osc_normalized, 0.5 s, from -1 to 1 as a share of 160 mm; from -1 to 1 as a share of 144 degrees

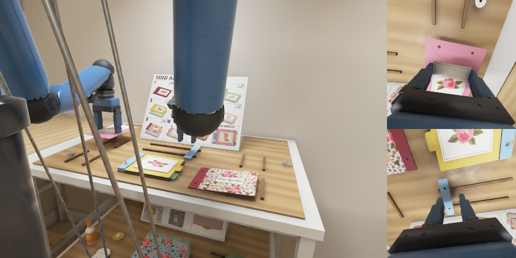R 464 -53 69, -1 0 -100, 1 100 0, 38. L 469 277 70, 1 1 -100, 9 100 1, 84. Base. Camera -222 -291 316, 92 29 -28, 30 -95 1

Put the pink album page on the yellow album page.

[0.079, -0.089, -0.002, 0.000, 0.000, 0.000, 0.20, -0.362, -0.626, -0.001, -0.001, 0.000, -0.231, -0.57, 0.000, 0.000, 0.000]
